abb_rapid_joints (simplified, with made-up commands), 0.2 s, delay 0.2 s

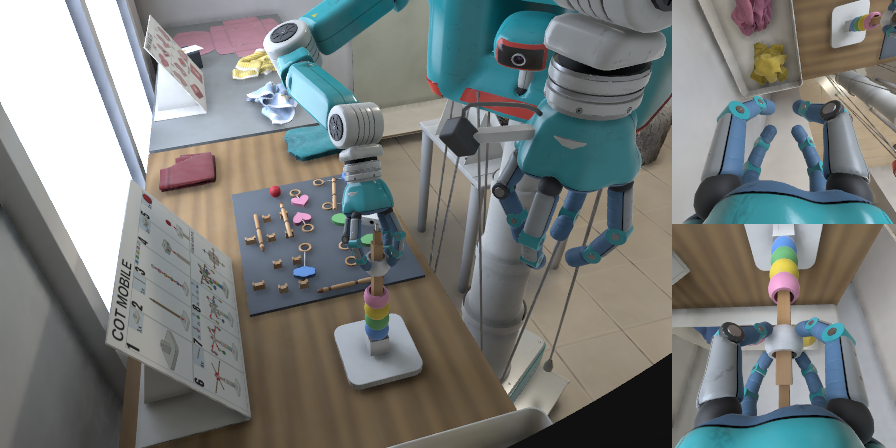R joints 61 33 -70 94 -123 55 155, 500 -18 241, 32 44 -84, -23 89 38, 40, tips 0 -26 123, 26 0 123, 0 28 123, -28 0 123. L joints 96 39 -70 43 -86 103 -65, 604 257 495, 0 0 -100, 0 -100 0, 30, tips 0 22 123, 22 0 123, 0 -22 123, -22 0 123. Torso joints 636. Base. Camera 946 348 771, -55 -56 -62, -68 73 -6
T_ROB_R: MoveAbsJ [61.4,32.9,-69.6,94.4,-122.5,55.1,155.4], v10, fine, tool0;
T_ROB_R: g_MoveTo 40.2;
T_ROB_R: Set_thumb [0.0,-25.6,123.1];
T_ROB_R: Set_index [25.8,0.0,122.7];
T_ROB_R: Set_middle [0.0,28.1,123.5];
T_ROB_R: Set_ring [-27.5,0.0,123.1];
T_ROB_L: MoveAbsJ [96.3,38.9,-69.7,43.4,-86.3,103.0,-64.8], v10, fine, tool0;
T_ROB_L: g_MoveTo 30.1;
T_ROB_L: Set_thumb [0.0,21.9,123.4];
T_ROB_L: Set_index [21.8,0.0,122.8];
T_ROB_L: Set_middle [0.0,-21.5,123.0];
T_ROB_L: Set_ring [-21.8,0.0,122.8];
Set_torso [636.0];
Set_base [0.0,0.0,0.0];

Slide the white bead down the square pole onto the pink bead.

T_ROB_R: MoveAbsJ [57.8,29.5,-71.5,88.5,-125.4,51.6,152.9], v150, fine, tool0;
T_ROB_R: g_MoveTo 25.6;
T_ROB_R: Set_thumb [0.0,-22.3,121.9];
T_ROB_R: Set_index [21.5,0.0,122.4];
T_ROB_R: Set_middle [0.0,19.8,121.1];
T_ROB_R: Set_ring [-20.6,-1.0,121.2];
T_ROB_L: MoveAbsJ [96.3,38.8,-69.7,43.2,-86.3,103.0,-64.9], v10, fine, tool0;
T_ROB_L: g_MoveTo 30.2;
T_ROB_L: Set_index [22.1,0.0,122.8];
T_ROB_L: Set_middle [0.0,-22.0,122.7];
T_ROB_L: Set_ring [-22.0,0.0,122.8];
